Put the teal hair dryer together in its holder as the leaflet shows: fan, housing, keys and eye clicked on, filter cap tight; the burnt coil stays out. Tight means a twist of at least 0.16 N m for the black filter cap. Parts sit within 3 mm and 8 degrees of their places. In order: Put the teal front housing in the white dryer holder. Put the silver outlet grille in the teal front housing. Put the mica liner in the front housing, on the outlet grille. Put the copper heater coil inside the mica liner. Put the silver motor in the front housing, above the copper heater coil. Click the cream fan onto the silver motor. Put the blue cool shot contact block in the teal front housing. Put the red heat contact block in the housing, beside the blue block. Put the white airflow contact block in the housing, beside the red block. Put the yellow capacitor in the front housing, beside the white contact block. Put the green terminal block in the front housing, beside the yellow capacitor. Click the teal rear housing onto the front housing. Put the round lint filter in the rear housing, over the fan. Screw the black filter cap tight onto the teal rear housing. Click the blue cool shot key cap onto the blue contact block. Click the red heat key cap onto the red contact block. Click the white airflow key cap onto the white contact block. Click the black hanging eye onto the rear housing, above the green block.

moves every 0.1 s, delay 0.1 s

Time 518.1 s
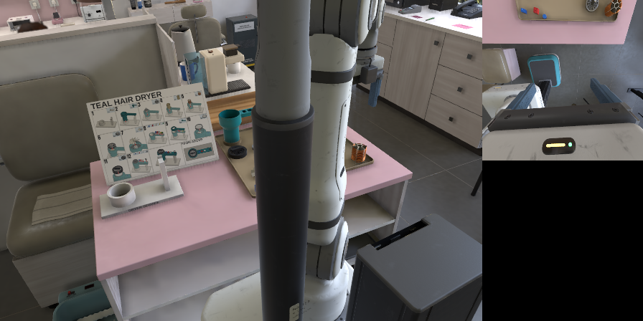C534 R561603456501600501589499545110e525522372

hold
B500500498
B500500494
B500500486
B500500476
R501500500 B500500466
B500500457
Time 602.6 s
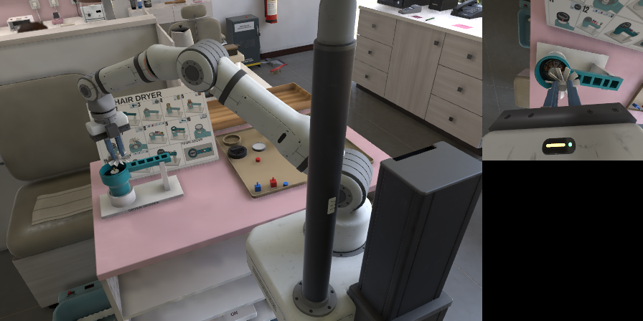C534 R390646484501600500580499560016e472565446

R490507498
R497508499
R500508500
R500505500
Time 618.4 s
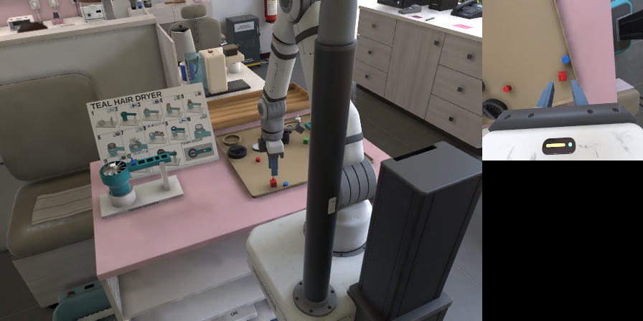C534 R513674495500600500513500401034e529534454

R500516500
R500524500
R500525500
R500519499
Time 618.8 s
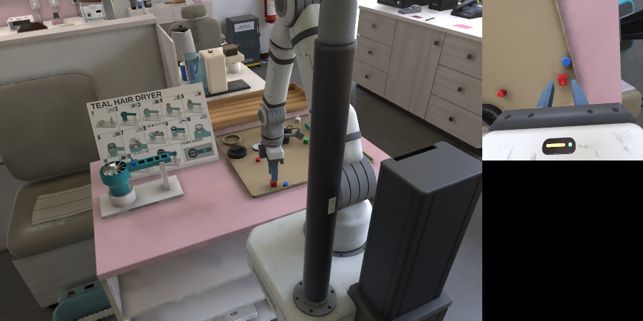C534 R512681495500600499513499401034e527537459

R500512500
R500505500
hold
hold
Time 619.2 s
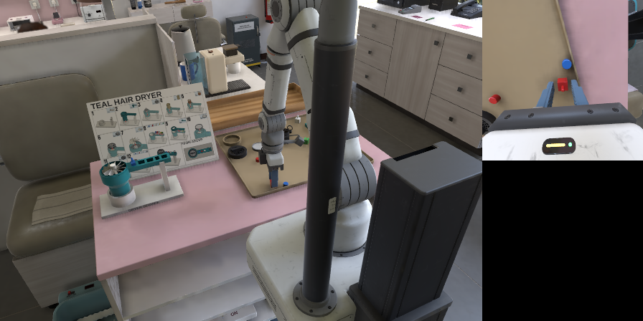C534 R512686495500600500513500401034e525540464

R500500500500500500466
R500500500
hold
hold
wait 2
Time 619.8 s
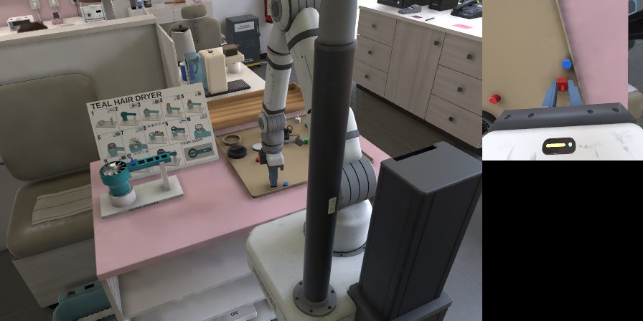C534 R512686495500600500513500401019e525540464

hold
hold
R499491500
R495481500500499500500
R480472500501498500500
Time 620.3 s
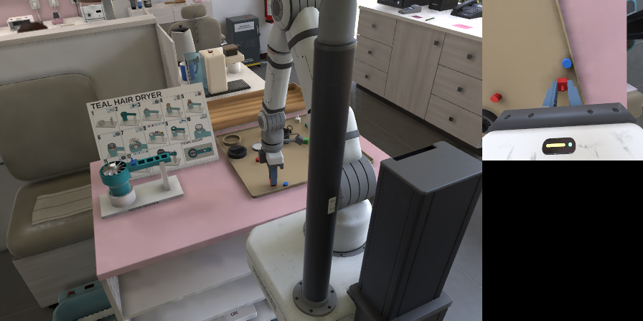C534 R512684495500600499513499401019e525540463

R464470500500497500500
R452473500500497499500
R447477501500497500500
R445478501500496500500
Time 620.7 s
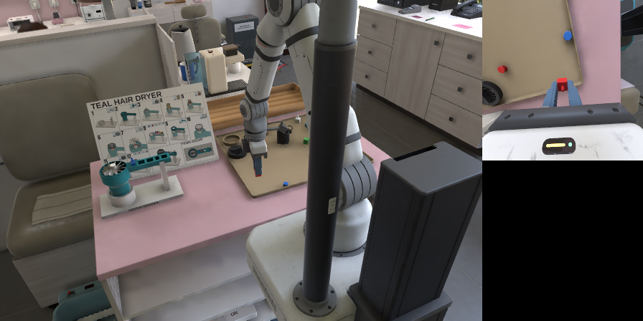C534 R497672494501600500517500402019e523535453

R445479501499496501500
R445479501500497501500
R446480501500497501500
R446479501500496500500
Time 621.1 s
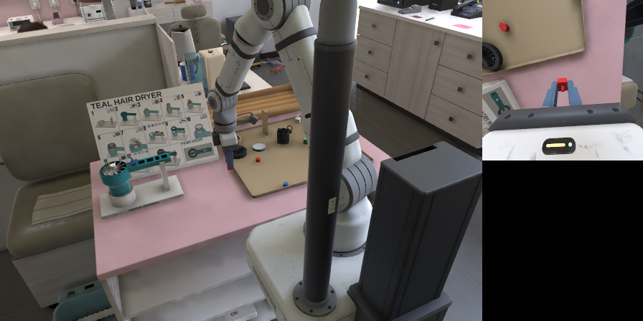C534 R474663493500600500522500402019e515535448

R446479501500496500500
R445479501500497501500
R445479500500497501500
R446479500500497501500
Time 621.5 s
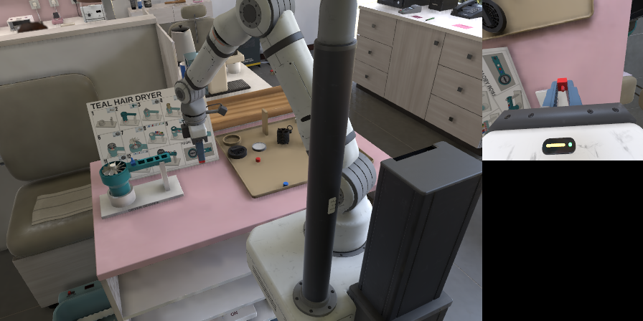C534 R452655493500600500527500404019e507537446

R446480501500496500500
R446480501499496500500
R445480501500496500500
R444482501500497501500
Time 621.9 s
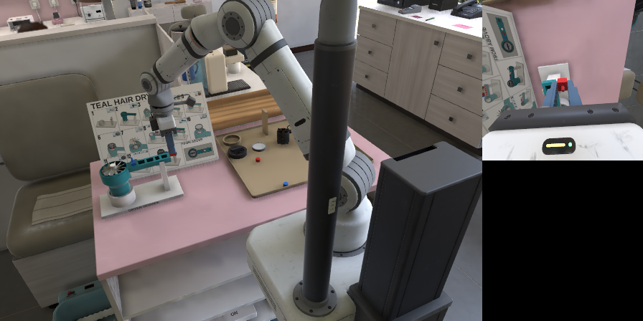C534 R426645492501600500533500406019e495544446

R446486500500497501500
R454499500500497501500
R466510500
R482514501500499500500
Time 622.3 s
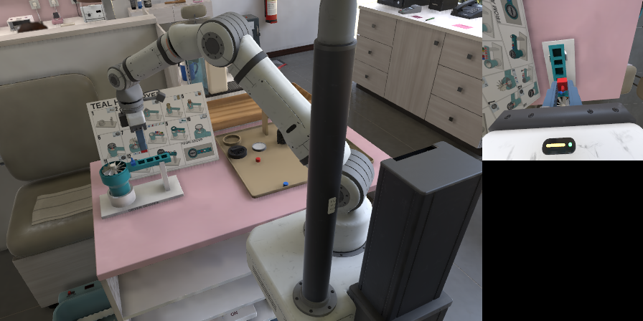C534 R409643491500600500536500407019e485551447

R493511501
R499509500
R500508499
hold
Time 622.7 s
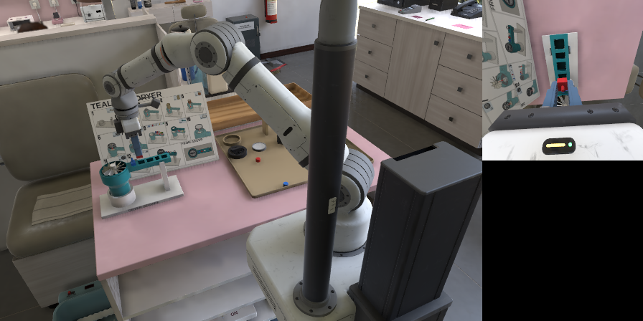C534 R406648491500600500537500407019e481556448

R500502500
hold
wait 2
R501503500499500500500
R501507500498500499500
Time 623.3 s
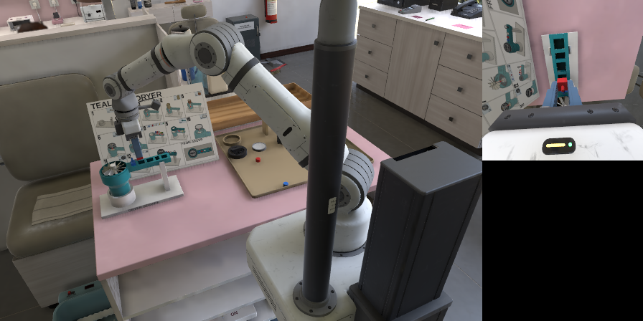C534 R406649491500600500537500407019e481557448

R501510500
R500510500499500499500
R500508500
R500508500
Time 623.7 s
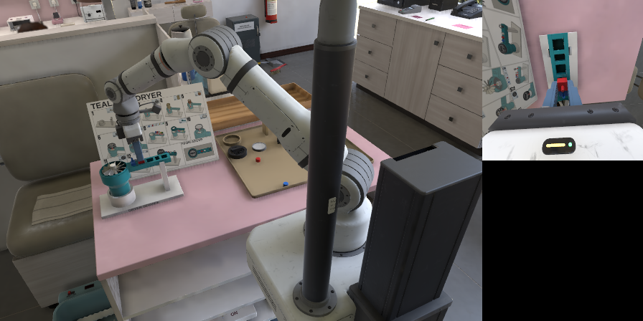C534 R406652491502600498537497407019e479559450

R500507500
R500506500
R500503500
hold
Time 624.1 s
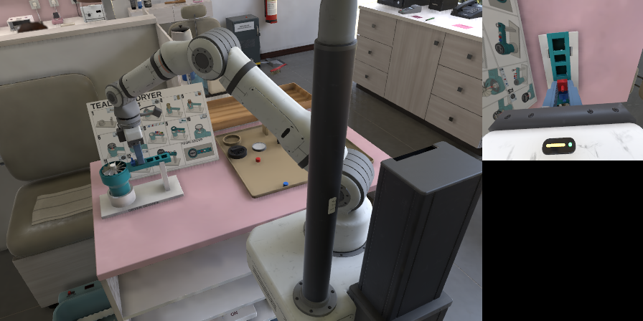C534 R406655491502600498537497407019e479560450

hold
R501500500500500500510
hold
hold
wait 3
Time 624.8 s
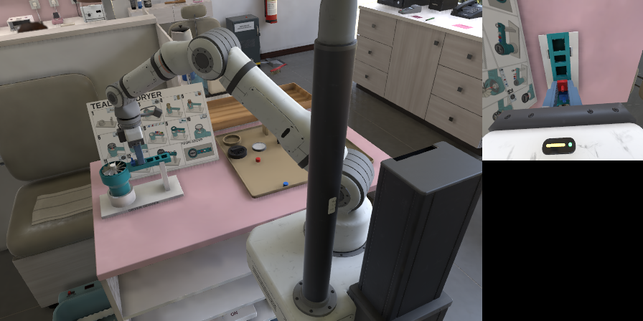C534 R406655491502600498537497407019e479560450

hold
hold
R500498499
R500491500
R501482501
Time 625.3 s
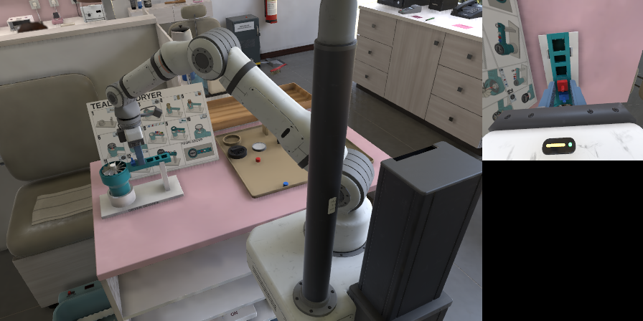C534 R406655491502600498537497407029e479559450

R510473508500499500500
R521470515500497500500
R534481525500495499500
R542495531500493499500
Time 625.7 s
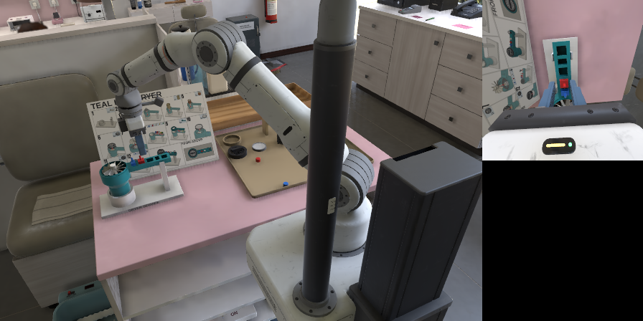C534 R411644496502600498539498408029e485554451

R546504534500493499500
R547505534501493499505
R547505533501493499500
R546505533501493499500
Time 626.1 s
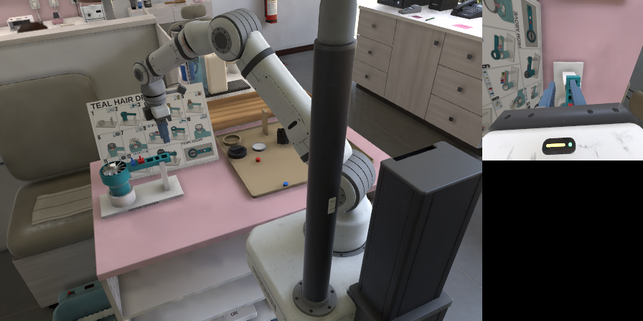C534 R427645509503600499547497412029e492551455

R546506533501494499500
R546505534501494499500
R546505533501494499500
R546505534501493499500
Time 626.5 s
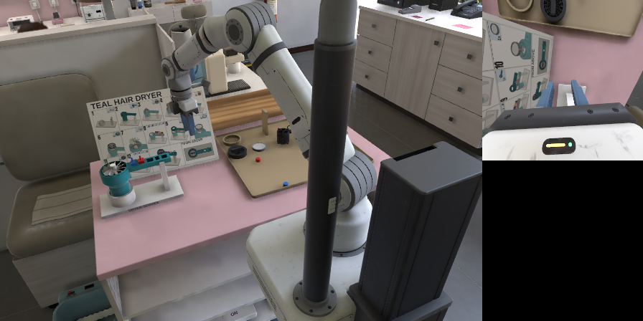C534 R448648525504600500556498417034e502549463

R546505534501493499500
R546505533501493499500
R546505533501494499500
R546505533501494499500
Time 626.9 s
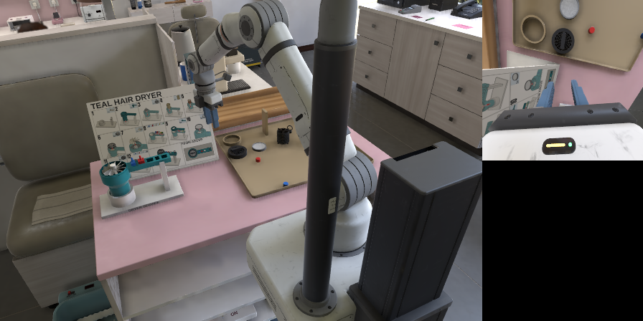C534 R464650538505600502563498422034e508550468

R546505534501493500500
R545506534501493500500
R546506534501493499500
R546505533501493499500
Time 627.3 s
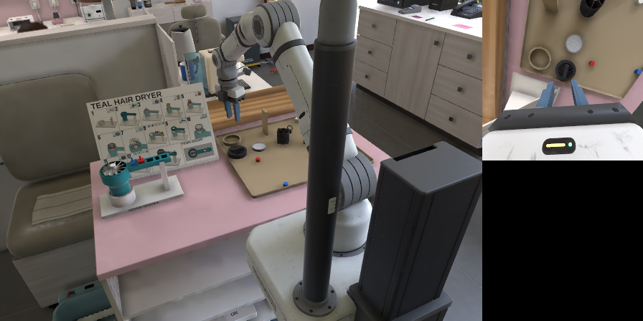C534 R483652553505600504570499429034e516552476

R546505534501493499500
R546505534502494499500
R545506534502494499500
R545505534501493500500
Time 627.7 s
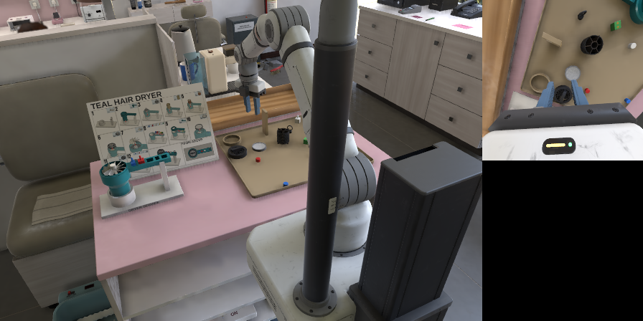C534 R501655567506600505577499436034e523557484

R546505534501493500500
R546506533501494500500
R546506533502494499500
R545507533502493499500
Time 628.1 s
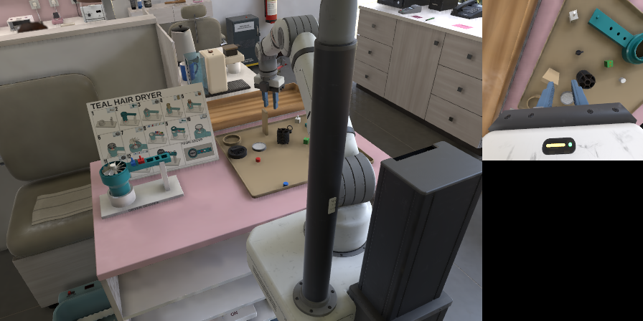C534 R522657584505600507583500444034e534568494

R545510533501493499500
R544514533501493500500
R540521530501494500500
R533527525502494500500
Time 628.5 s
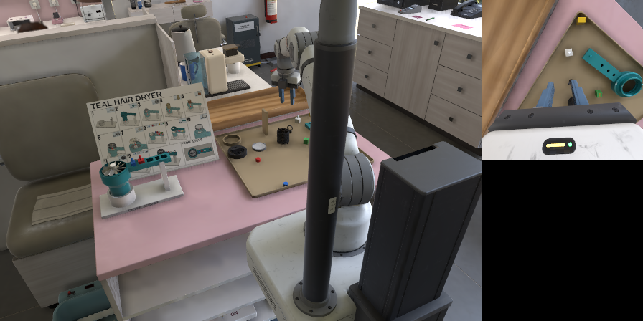C534 R539662598505599509588500453034e542584504

R521527516
R511523508
R504516503
R502510501
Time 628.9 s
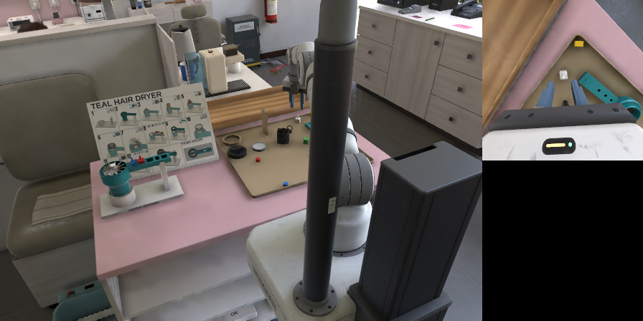C534 R547671604505599511590500457034e545594507

R500504500
R500501500
hold
R500500500
